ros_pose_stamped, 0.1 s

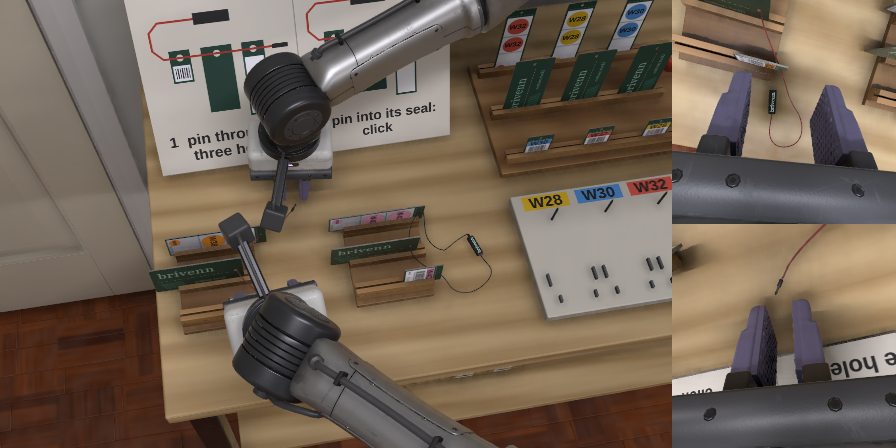R 313 -122 35, 0 0 -100, 99 -14 0, 16. L 363 56 89, 5 -57 -82, -100 -9 0, 46. Base. Camera 360 378 884, -9 -45 -89, -98 17 2
right_pose: {position: {x: 0.3132, y: -0.1220, z: 0.0346}, orientation: {x: 0.754, y: 0.657, z: 0.000, w: 0.002}}
right_gripper: {position: 0.0158}
left_pose: {position: {x: 0.3625, y: 0.0564, z: 0.0893}, orientation: {x: 0.705, y: -0.643, z: 0.221, w: 0.201}}
left_gripper: {position: 0.0463}
base: {forward: 0.0000, left: 0.0000, turn_left: 0.000}

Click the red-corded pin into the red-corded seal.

right_pose: {position: {x: 0.3228, y: -0.1201, z: 0.0395}, orientation: {x: 0.576, y: 0.817, z: 0.001, w: 0.002}}
right_gripper: {position: 0.0163}
left_pose: {position: {x: 0.3633, y: 0.0562, z: 0.0893}, orientation: {x: 0.705, y: -0.643, z: 0.221, w: 0.201}}
